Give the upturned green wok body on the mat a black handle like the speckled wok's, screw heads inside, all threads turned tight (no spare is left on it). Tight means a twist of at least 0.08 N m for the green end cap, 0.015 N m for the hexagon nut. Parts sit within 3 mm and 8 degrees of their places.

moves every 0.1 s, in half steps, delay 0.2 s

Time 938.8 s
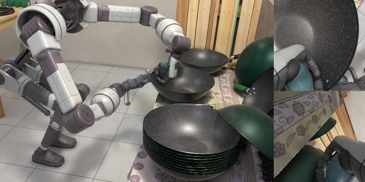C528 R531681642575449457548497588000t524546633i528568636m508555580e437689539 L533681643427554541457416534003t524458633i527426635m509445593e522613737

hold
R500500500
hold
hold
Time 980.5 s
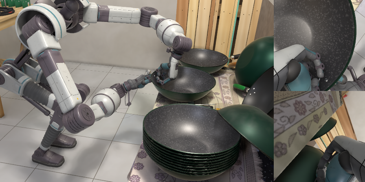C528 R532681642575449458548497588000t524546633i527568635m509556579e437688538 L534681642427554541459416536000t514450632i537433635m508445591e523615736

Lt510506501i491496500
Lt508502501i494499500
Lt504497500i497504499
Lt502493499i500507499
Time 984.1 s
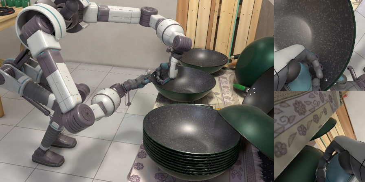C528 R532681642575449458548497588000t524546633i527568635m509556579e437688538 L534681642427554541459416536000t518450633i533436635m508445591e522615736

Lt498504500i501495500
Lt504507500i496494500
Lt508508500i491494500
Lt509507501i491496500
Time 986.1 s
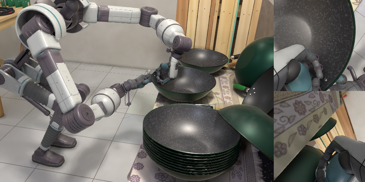C528 R532681642575449458548497588000t524546633i527568635m509556579e437688538 L534681642427554541459416536000t518449633i534436635m508445591e522615736

Lt501506500i498494500
Lt506508500i493494500
Lt509508501i490495500
Lt508504501i493498500
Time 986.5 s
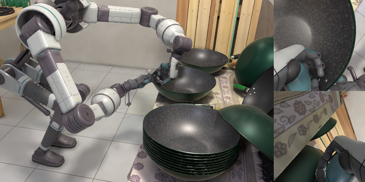C528 R532681642575449458548497588000t524546633i527568635m509556579e437688538 L535681642427554541459416536000t516452632i536430635m508445591e523615736

Lt505499500i496503499
Lt502494499i499506499
Lt501492499i500507499
Lt500494499i501506499
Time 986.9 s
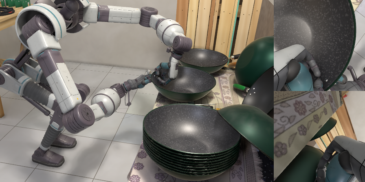C528 R532681642575449458548497588000t524546633i527568635m509556579e437688538 L534681642427554541459416536000t525456633i527429635m508445591e522615736

Lt499495499
Li502505497
Lt498495498i503505497
Lt497494498i503506498
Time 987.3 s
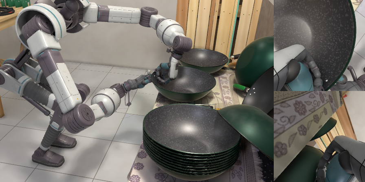C528 R532681642575449458548497588000t524546633i527568635m509556579e437688538 L534681642427554541459416536000t524453633i528431636m508445591e522615736

Lt498493498i503506498
Lt498493498i502506498
Lt499493498i501507497
hold
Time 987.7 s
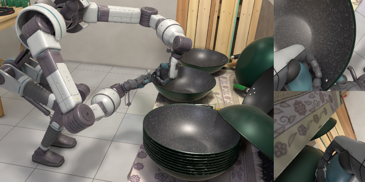C528 R532681642575449458548497588000t524546633i527568635m509556579e437688538 L534681642427554541459416536000t520451633i532432636m508445591e522615736

Lt496499500i502501500
Lt494502500i504498500
Li504497499
Lt499505500i501495499
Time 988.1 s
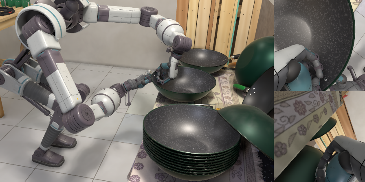C528 R532681642575449458548497588000t524546633i527568635m509556579e437688538 L534681642427554541459416536000t518449633i534435636m508445591e522615736

Lt505508501i495494500
Lt509508501i491494500
Lt509506501i491497500
Lt507502501i495501500
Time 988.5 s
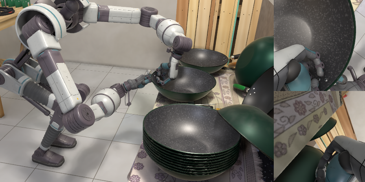C528 R532681642575449458548497588000t524546633i527568635m509556579e437688538 L535681642427554541459416536000t519454632i532428635m508445591e523615736

Lt503496499i498505499
Lt502492499i501507499
Lt500493499i501507499
hold
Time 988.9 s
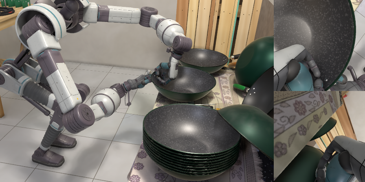C528 R532681642575449458548497588000t524546633i527568635m509556579e437688538 L534681642427554541459416536000t525455632i527429635m508445591e522615736

Lt498496499i501505498
Lt498495498i502505497
Lt498494498i503506498
Lt498494498i503506498
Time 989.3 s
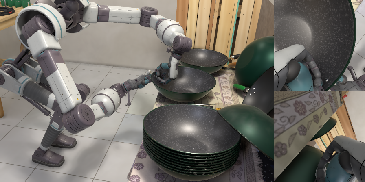C528 R532681642575449458548497588000t524546633i527568635m509556579e437688538 L534681642427554541459416536000t523453633i528431636m508445591e522615736

Lt498493498i503507498
Lt498493498
Li501507497
Lt496498500i501502499
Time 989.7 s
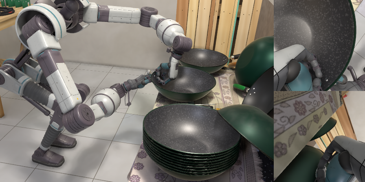C528 R532681642575449458548497588000t524546633i527568635m509556579e437688538 L534681642427554541459416536000t520451633i533433636m508445591e522615736

Lt495501500i504498499
Lt494503500i504496500
Lt497504500i502495500
Lt502507500i497494500
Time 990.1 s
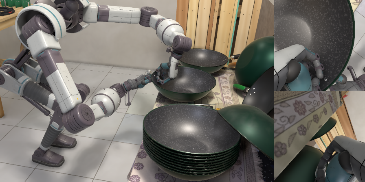C528 R532681642575449458548497588000t524546633i527568635m509556579e437688538 L534681642427554541459416536000t516449633i536435635m508445591e523615736

Lt507508501i492494500
Lt510507501i491495500
Lt508503501i494499500
Lt505498500i497504499
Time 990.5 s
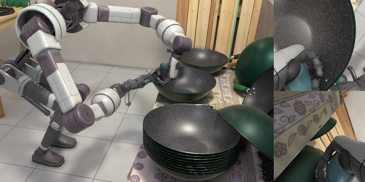C528 R532681642575449458548497588000t524546633i527568635m509556579e437688538 L535681642427554541459416536000t520455632i530427635m508445591e523615736

Lt502494499i500507499
Lt501493499i500508499
Lt499495499
Li501505498
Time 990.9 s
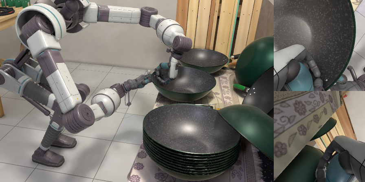C528 R532681642575449458548497588000t524546633i527568635m509556579e437688538 L534681642427554541459416536000t525453632i528430635m508445591e522615736

Lt498495499i502505498
Lt497494499i503506498
Li503506498
Lt497493498i503507498
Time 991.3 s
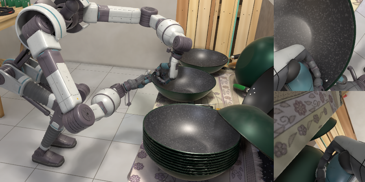C528 R532681642575449458548497588000t524546633i527568635m509556579e437688538 L534681642427554541459416536000t523452633i529431636m508445591e522615736

Lt497493498
Li501507498
Li500507497
Lt495499499i503501499
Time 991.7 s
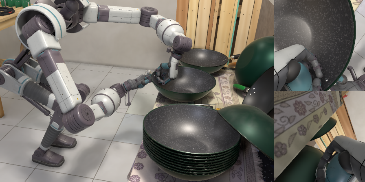C528 R532681642575449458548497588000t524546633i527568635m509556579e437688538 L534681642427554541459416536000t520451634i533433636m508445591e522615736

Lt494501499i505497499
Lt495502499i504496499
Lt499506500i499494500
Lt505507501i494494500
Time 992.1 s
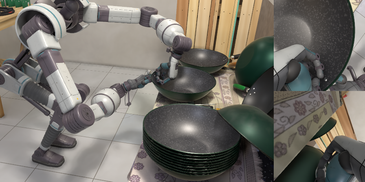C528 R532681642575449458548497588000t524546633i527568635m509556579e437688538 L534681642427554541459416536000t516450633i537434635m508445591e523615736

Lt509508501i491495500
Lt508505501i492498500
Lt506501501i495502500
Lt503495499i499505499
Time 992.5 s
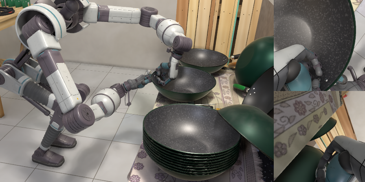C528 R532681642575449458548497588000t524546633i527568635m509556579e437688538 L535681642427554541459416536000t521456632i530427635m508445591e523615736

Lt502492499i501507499
Lt500493499
Li501506498
Lt498495499
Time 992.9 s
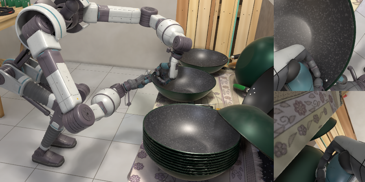C528 R532681642575449458548497588000t524546633i527568635m509556579e437688538 L535681642427554541459416536000t525453633i528430635m508445591e522615736

Lt497495498i502506497
Lt497494498i503507498
Lt497494498i504507498
Lt498493498i503507498
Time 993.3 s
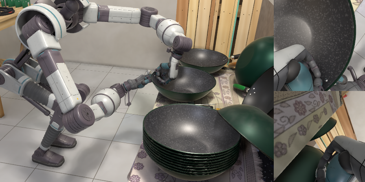C528 R532681642575449458548497588000t524546633i527568635m509556579e437688538 L535681642427554541459416536000t522452633i529431636m508445591e522615736

Lt498493498i501507498
Li500507497
Lt500496499i500504498
Lt497499499i502501498
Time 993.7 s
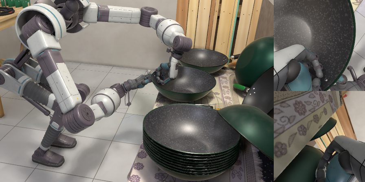C528 R532681642575449458548497588000t524546633i527568635m509556579e437688538 L534681642427554541459416536000t518450633i534434636m508445591e522615736

Lt495501500i504497499
Rt501506497i501495498 Lt495503500
Lt499505501i501495501
Lt503507500i495494500
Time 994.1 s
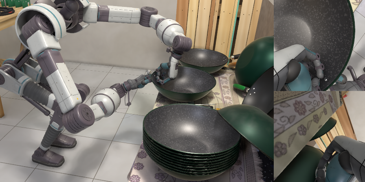C528 R532681642575449458548497588000t524546633i527568635m509556579e437688538 L534681642427554541459416536000t515450632i537433635m508445591e523615736

Lt507508501i492494500
Lt501500500i499500500
Lt500500501i501501501
Lt503503501i497498500m500501502
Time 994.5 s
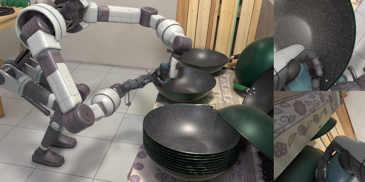C528 R532681642575449458548497588000t524546633i527568636m509556579e437688538 L535681642427554541459416536000t519455632i532427635m508445591e523615736

Lt503505501i493496500
Lt504506502i493496500
Rt501504498i501496498 Lt504504501i496497500
Rt500501500i500499500 L502502502t503501501i497498501
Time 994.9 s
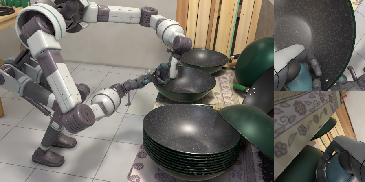C528 R532681642575449458548497588000t524546633i527568636m509556579e437688538 L534681642427554541459416536000t521456632i529426635m508446592e522615736

Rt500499500i500501500 Lt502500500i497498501
hold
Rt500498500i500502500 L500502500
R502502498502498500500t500496500i499505500m500499504
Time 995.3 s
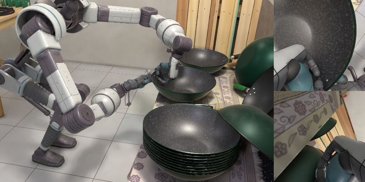C528 R532681642575449458548497588000t524546633i527568636m509556579e437688538 L535681642427554541459416536003t524458633i527425635m508446593e522615736

Rt500496500i499506500m500498509
R502502500500498500500m500498509
Rt500499500m500499509
R500500500m500500506
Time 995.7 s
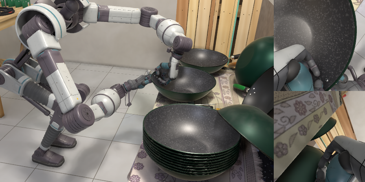C528 R533681641576450458547497588002t524542633i527575636m509554586e437688538 L535681642427554541459416536003t524458633i526425635m508446593e522615736

Rm500500503
Rt500503500i500497499m500501502
R500498500t500505500i500494499
hold
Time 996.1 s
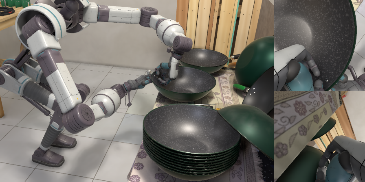C528 R533681641576449459546497589002t524542633i527575636m509554592e437688537 L535681642427554541459417536003t524458633i526425635m508446593e522615736

Rt500504500i500495500m500500501
Rt500503500i500496500 Li498500501
Rt500503500i500496500
Rt500500499i500499499
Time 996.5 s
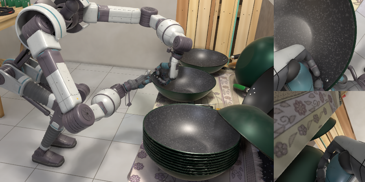C528 R533681641576449459546497589000t524547633i527569636m509554593e437688537 L535681642427554541459417536003t524458633i526425635m508446593e522615736

Rt501502498i501497498m500500497
Rt501504497i501495497m500499496
R502498498 Li498499500
Rt501506497i501494497m500500496
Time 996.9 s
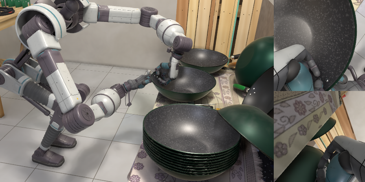C528 R533681641576449458546497589000t524546633i527569636m509554591e437688537 L535681642427554541459417536002t524458633i526425636m508446593e522615736

Rm500500496
Rt501505498m500500496
Rm500500496
hold
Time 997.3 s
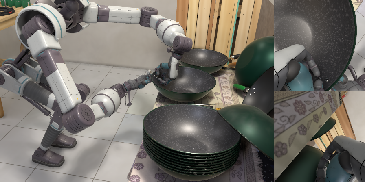C528 R533681641576450459546497589000t524546633i527569636m509554586e437688537 L535681642427554541459417536003t524458633i526425635m508446593e522615736

Rm500500496
hold
Rm500500497
R502500500
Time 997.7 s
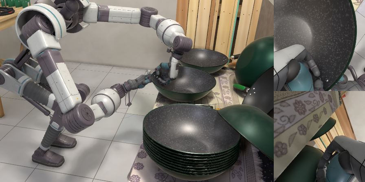C528 R533681641576450459546497589000t524546633i527569636m509554581e437688537 L535681642427554541459417536003t524458633i526425635m508446593e522615736

Rm500501498 Li498500500
hold
hold
Lt500498500i500502500
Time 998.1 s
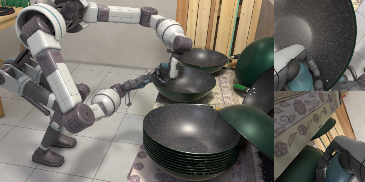C528 R533681641576450458546497589000t524546633i527569636m509555579e437688537 L535681642427554541459417536003t524458633i527425635m508446593e522615736

Lt500495500i501505500
hold
Lt500496500i501505500
Lt499497500i500505500
Lt500497500i499500500
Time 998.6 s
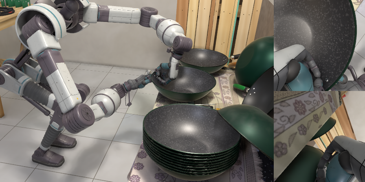C528 R533681641576450458546497589000t524546633i527569636m509555579e437688537 L535681642427554541459416536000t524454633i528430635m508446593e522615736

Lt500500499i500501499
Lt501498498i501502498m500500497
Lm500501496
Lt501497499i501504499
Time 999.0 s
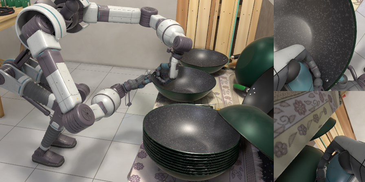C528 R533681641576450459546497589000t524546633i527569636m509555579e437688537 L535681642427554541459416536000t524453633i527431635m508446592e522615736

Li500504499m500500496
Lt500496498m500500496
Lm500500496
Lm500500496
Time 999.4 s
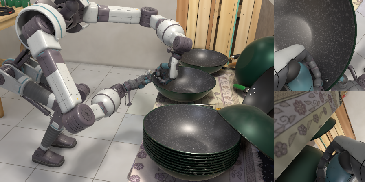C528 R533681641576450459546497589000t524546633i527569636m509555579e437688537 L535681642427554541459416536000t524454633i527432635m509446587e522615736

Lm500500496
hold
Lt501496498m500499497
hold
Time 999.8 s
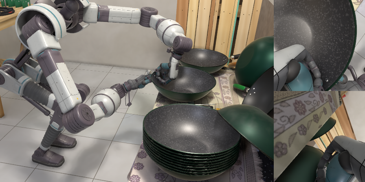C528 R533681641576450459546497589000t524546633i527569636m509555579e437688537 L535681642427554541459416536000t524454633i527431635m509446582e522615736

hold
Lm500499498
hold
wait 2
Lm500500501
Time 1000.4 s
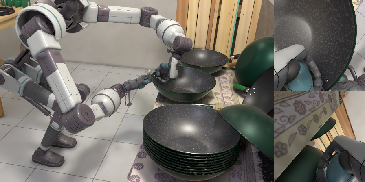C528 R533681641576450459546497589000t524546633i527569636m509555579e437688537 L535681642427554541459416536000t524454633i527432635m509444579e522615736

Lt500503500i501497500m500500502
Lt499505500i500495500m500500503
Lm500500504
Lt500503500
Lt501501500m500500503
Li499499500
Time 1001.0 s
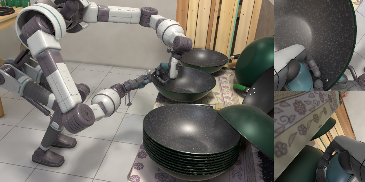C528 R533681641576450458546497589000t524546633i527569636m509555579e437688537 L535681642427554541459416536002t524458633i528427635m509445583e522615736

Lt501498500i499502500m500500502
Lt501494499i500505499
Lt501491498i501508498m500500502
Lt500492498i501508498
hold
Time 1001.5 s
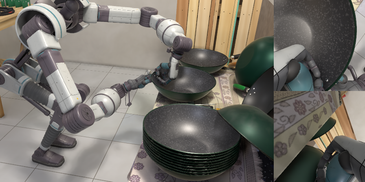C528 R533681641576450458546497589000t524546633i527569636m509555579e437688537 L535681642427554541459416536000t525454633i527431635m509445586e522615736

Lt499494498
Lt498494498i502506498
Lt497493498i503506498
hold
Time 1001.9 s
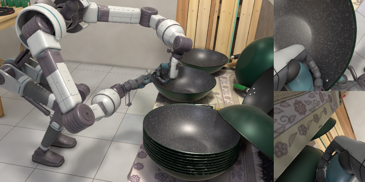C528 R533681641576450458546497589000t524546633i527569636m509555579e437688537 L535681642427554541459416536000t524453634i528432635m509445586e523615736

R502498500 Lt498492497i503507498m500500501
Lt499492497
Lt499491497i501507497
Lt497497499i502502499
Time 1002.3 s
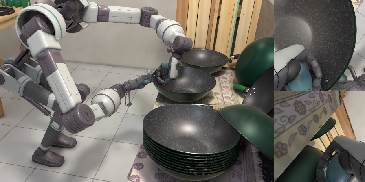C528 R533681641576450458546497589000t524546633i527569636m509555579e437688537 L535681642427554541459416536000t520452634i533433636m509445587e523615735

Lt495499499i503500499
Lt495503500i504497500
Lt497504500i503496500
Lt501507501i498495501
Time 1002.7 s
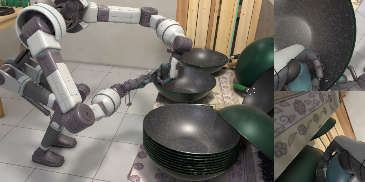C528 R533680641576449458546497589000t524546633i527569636m509555579e437688538 L535681642427554541459416536000t515449632i537433635m509445587e523615735

Lt506508501i493494500
Lt509508501i490495500
Lt508504501i493499500
Lt506499500i497503499
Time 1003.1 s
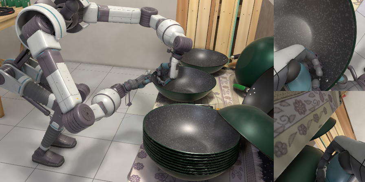C528 R533680641576450458546497589000t524546633i527569636m509555579e437688537 L535681642427554541459416536000t520455632i531427635m509445587e523615735

Lt503494499i500507499
Lt502492499i501508499
Lt499494499i501507499
Li501506498
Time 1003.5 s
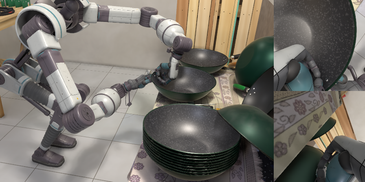C528 R533681641576450459546497589000t524546633i527569636m509555579e437688537 L535681642427554541459416536000t525454633i528431635m509445587e522615736

Lt498493497
Lt498493497i502506497
Lt498492497i503506497
Lt497492498i503507498
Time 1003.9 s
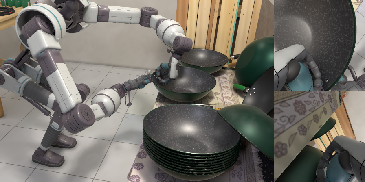C528 R533681641576450459546497589000t524546633i527569636m509555579e437688537 L535681642427554541459416536000t523453634i528432635m509445587e523615735

Lt498492498i503507498
Lt499492497
Li500507497
Lt496498499i502501500
